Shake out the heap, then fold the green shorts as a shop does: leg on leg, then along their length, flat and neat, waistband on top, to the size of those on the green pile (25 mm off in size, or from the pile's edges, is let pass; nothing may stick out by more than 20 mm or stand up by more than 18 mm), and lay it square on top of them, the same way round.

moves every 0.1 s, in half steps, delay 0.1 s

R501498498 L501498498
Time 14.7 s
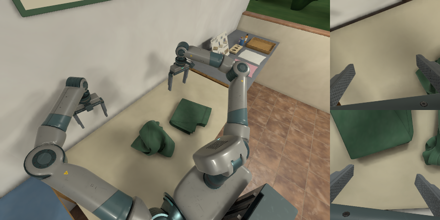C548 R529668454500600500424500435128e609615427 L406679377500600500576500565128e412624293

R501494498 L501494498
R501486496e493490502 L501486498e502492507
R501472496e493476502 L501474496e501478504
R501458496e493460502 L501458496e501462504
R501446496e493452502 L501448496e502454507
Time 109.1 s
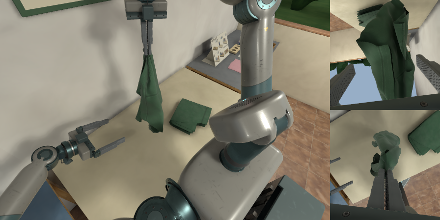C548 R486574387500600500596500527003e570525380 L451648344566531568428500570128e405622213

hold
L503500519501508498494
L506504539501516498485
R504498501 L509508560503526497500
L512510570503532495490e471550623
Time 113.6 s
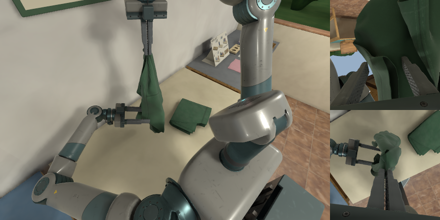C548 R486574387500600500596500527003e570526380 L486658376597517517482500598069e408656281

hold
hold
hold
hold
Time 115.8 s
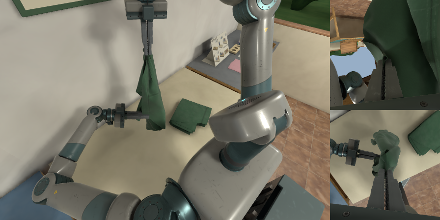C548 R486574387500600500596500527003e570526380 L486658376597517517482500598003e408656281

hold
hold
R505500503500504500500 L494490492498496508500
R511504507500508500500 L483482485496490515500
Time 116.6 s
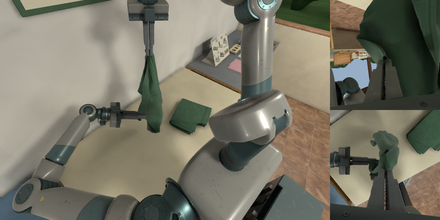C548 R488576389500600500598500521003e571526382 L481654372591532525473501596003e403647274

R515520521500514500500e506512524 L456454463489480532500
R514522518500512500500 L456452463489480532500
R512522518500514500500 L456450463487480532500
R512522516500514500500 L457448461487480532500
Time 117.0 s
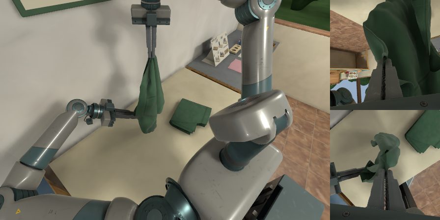C548 R490580392500600500599500513003e574527386 L473647366581549533462501593003e398631263

R510524515500514500500e502514523 L457446459485480531500
R510526517500514500500e503522534 L457444459483480531500
R507530519500514500500e501522533 L457442459482480528500
R507532519500514500500 L458438458480482528500
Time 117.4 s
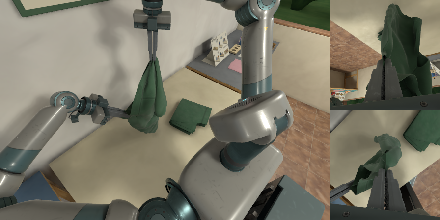C548 R491585395500600500600500504003e576529390 L464636358563568537449500586003e397615256

R508532517500512500500 L458436458480480528500e508420486
R508532515502512501500 L459434458480480528500e511418490
R507530512501514502500 L463434461482480528500
R508530510500516500500e499518520 L468430465480482528500
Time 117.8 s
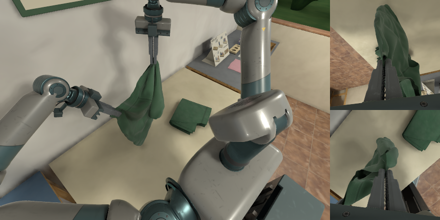C548 R491591399500600500600500496003e577531393 L456625351546581535439501579003e398601252

R506528510500518500500e497522526 L471428467479482525500
R506530510500518500500e495522526 L473426470479480523500
R504528509500520500500 L475424470479480523500
R505526505500520500500 L479422471480480521500e530414518
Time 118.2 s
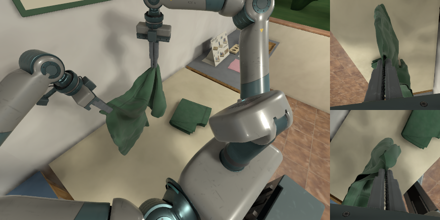C548 R492597400500600500599500485003e577534397 L450613345529591529430500571003e401588254

R503522503500516500500 L485432477483484518500e534414513
R504516501502512501500 L490446483486486515500e532424504
R504508501 L497468489e522452504
R502502501500504500500
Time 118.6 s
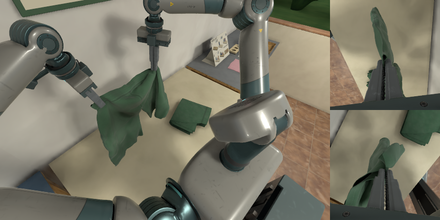C548 R492601401500600500597500476003e577535398 L447602341517596521423500564003e407573255

R502498501500502500500 L501494498
hold
hold
L504498499
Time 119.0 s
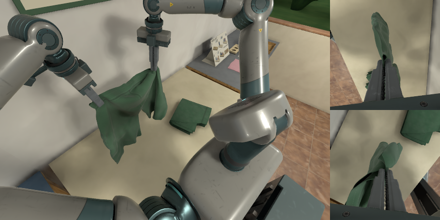C548 R492601401500600500597500475003e577535398 L446601341516597520423500563003e408570255

hold
hold
R504498499
hold
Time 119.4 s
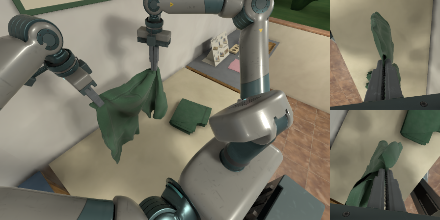C548 R492601401500600500597500475003e577534397 L446601341516597520423500563003e408570255

hold
hold
hold
hold
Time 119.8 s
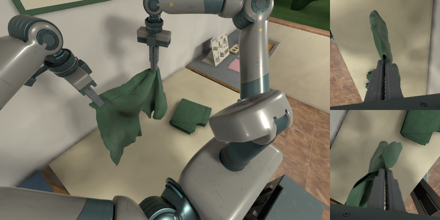C548 R492601401500600500597500475003e578534398 L446601341516597520423500563003e408570255

hold
hold
hold
hold
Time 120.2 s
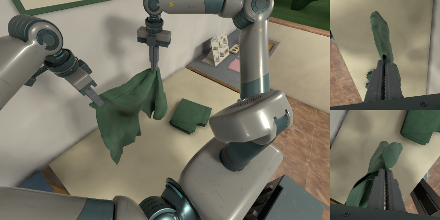C548 R492601401500600500597500475003e578534397 L446601341516597520423500563003e408570255

hold
hold
hold
hold
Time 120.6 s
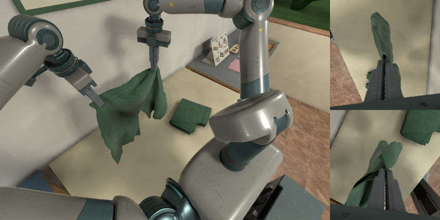C548 R492601401500600500597500475003e578534397 L446601341516597520423500563003e408570255

hold
hold
hold
hold
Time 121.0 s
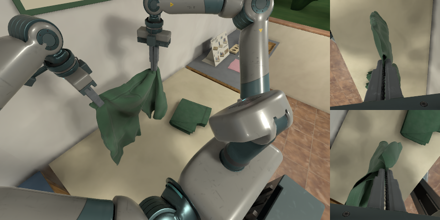C548 R492601401500600500597500475003e578534397 L446601341516597520423500563003e408570255

hold
hold
hold
hold
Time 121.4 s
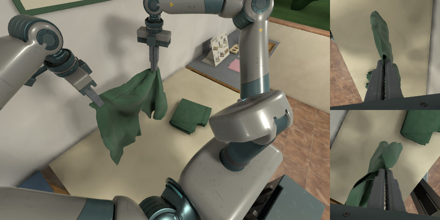C548 R492601401500600500597500475003e578534397 L446601341516597520423500563003e408570255

hold
hold
hold
hold
R503506497493504504500 L506490502501502498500
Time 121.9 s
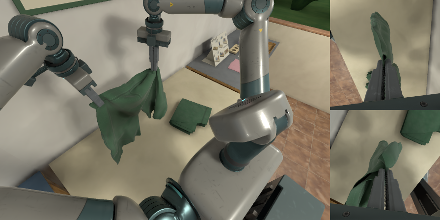C548 R492601401500600500597500475003e578534397 L446601341516597520423500563003e408570255

R502516492484508506500 L507482504503504497500e507488498
R501528490475512510500 L511472507505506495500e510480494
R499534487470514513500 L512466509508506494500e510482494
R500536485467516516500 L515464512508508494500
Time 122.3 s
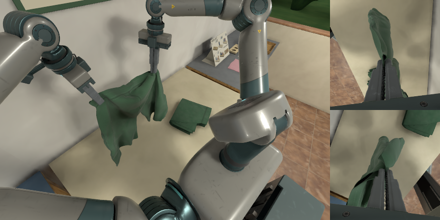C548 R491605400496599490595501470003e579537401 L447598342519596522424500566003e409569254

R498538483465516515500 L515464512508508492500
R495538480465516515500 L517464513508508492500
R494538478463516515500 L515464512508508492500
R494538478465516515500 L517466515508508492500
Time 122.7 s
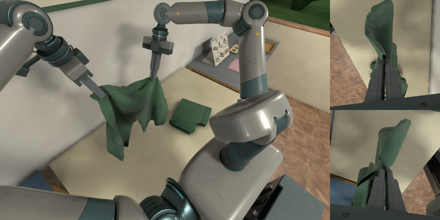C548 R491611398486595473592502462003e585545410 L449593344524594525427500569003e410567255

R494536478465516515500 L517466515508508492500
R494536478465514515500 L519466515508508492500
R492536477464514517500 L519466515509510490500
R488536476466512520500 L520466518511510490500
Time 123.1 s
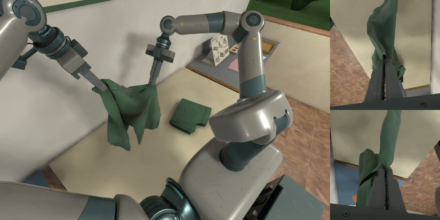C548 R488619393473584453588501452003e591555419 L452586347530591528431500573003e410567257

R484536473467512522500 L520466518511508489500
R484538469467512524500 L521466520509508488500
R480536466467512524500 L521466520509508488500
R479536463467512524500 L525466521509508488500
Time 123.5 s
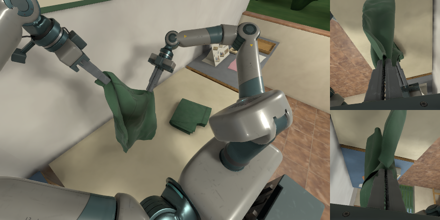C548 R485626388459568439584501446003e597568427 L455581351538587532436500576003e410567260

R477536463467510524500 L525466521509508488500
R474536460467510524500 L525468523511508489500
R474536460467510522500 L525468523511508489500
R476530465472510519500 L521474520509506490500e503498519
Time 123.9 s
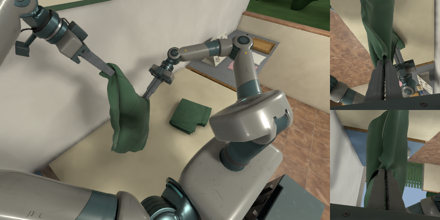C548 R481633382447548430580501440003e600584434 L459575356545582534439500580003e411567263

R483524473479508515500 L519478515506504491500
R492512483487506509500
L506492500503502497500
L503494497
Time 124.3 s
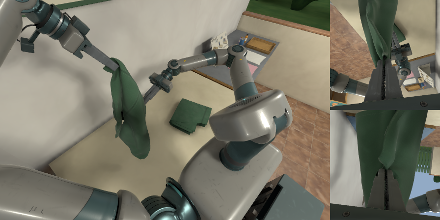C548 R478637378441535427578500437003e601598437 L461573359549579536441500581003e411566266

hold
hold
R501500498502500501540
R501500498500500500540
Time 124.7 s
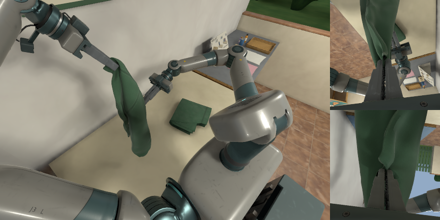C548 R478637377440534427577500436003e601598438 L462572359550579536442500581003e411566266

R501500496500500500540
R503498497500500500527
hold
R502498499
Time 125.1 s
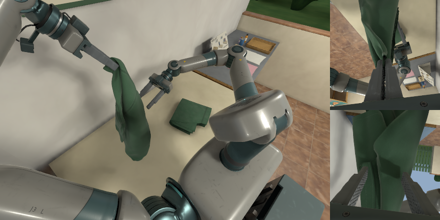C548 R478637377440534427577500436070e601598438 L462572359550579536442500581003e411566266

hold
hold
hold
hold
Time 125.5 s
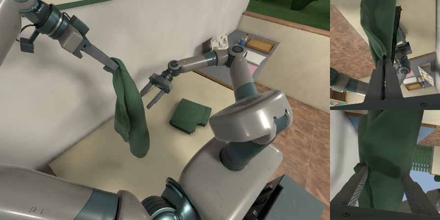C548 R478637377440534427577500436070e601598438 L462572359550579536442500581003e411566266

R499498498
hold
R499498498
hold
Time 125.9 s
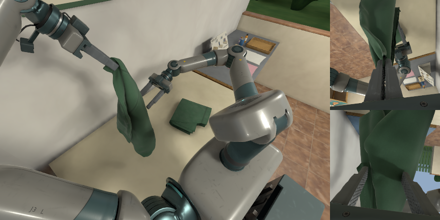C548 R477637377440534427577500436070e601598438 L462572359550579536442500581003e411566266

R501498496
hold
hold
R517500515500500500506
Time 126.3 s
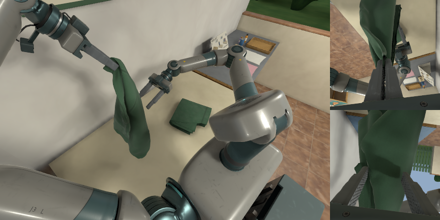C548 R477637377440534427577500436070e601598438 L462572359550579536442500581003e411566266

R535502532498500501518
R551510551497500503500
R559518557495500505505
R558528555495500505500e554538498
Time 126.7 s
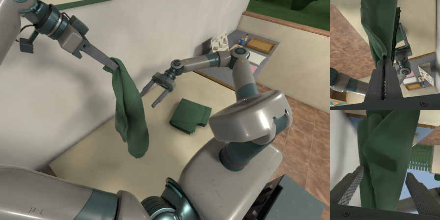C548 R483639384440533427577500436093e606601438 L461572358550579536442500581003e411566266

R552542547492500506505
R542558538490498508500
R535574530489498510500
R527572524492500508500
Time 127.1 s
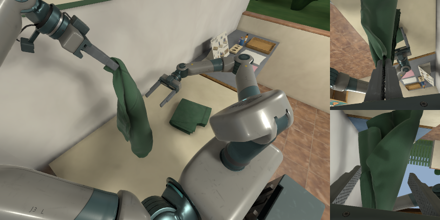C548 R492647392439526425577500437098e616609437 L462572359550579536442500581003e411566266

R519562513494500507500
R511536505
hold
hold
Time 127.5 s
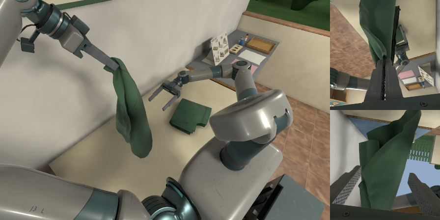C548 R495657395438521424578500437098e618619437 L462572359550579536442500581003e411566266

hold
hold
hold
R501498498
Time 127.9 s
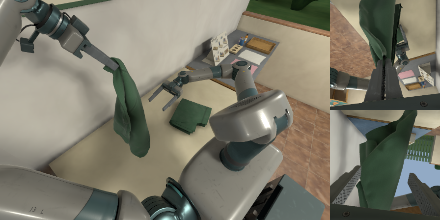C548 R495657395438521424577500437098e618619437 L462572359550579536442500581003e411566266

hold
hold
hold
hold
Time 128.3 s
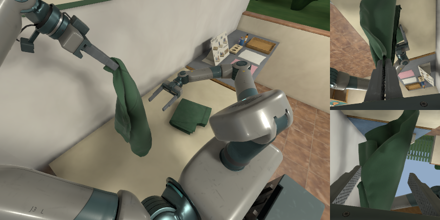C548 R495657395438521424577500437098e618619437 L462572359550579536442500581003e411566266

hold
hold
hold
hold
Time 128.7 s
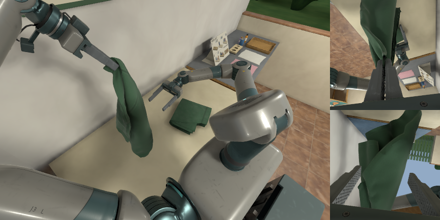C548 R495657395438521424577500437098e618619437 L462572359550579536442500581003e411566266

hold
hold
hold
hold
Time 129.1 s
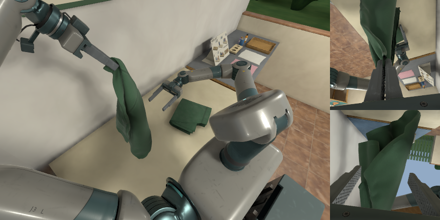C548 R495657395438521424577500437098e618619437 L462572359550579536442500581003e411566266

hold
hold
hold
hold
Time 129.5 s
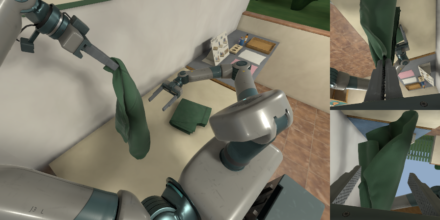C548 R495657395438521424577500437098e618619437 L462572359550579536442500581003e411566266

hold
hold
hold
hold
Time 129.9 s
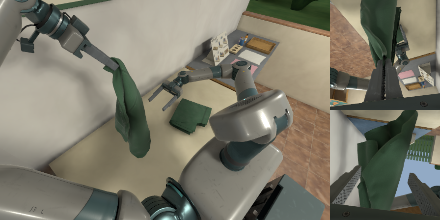C548 R495657395438521424577500437098e618619437 L462572359550579536442500581003e411566266

hold
hold
hold
hold
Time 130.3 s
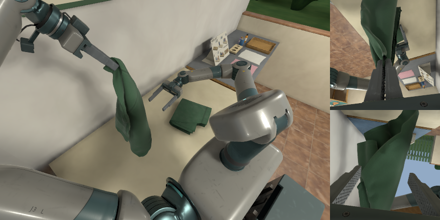C548 R495657395438521424577500437098e618619437 L462572359550579536442500581003e411566266

hold
hold
hold
hold
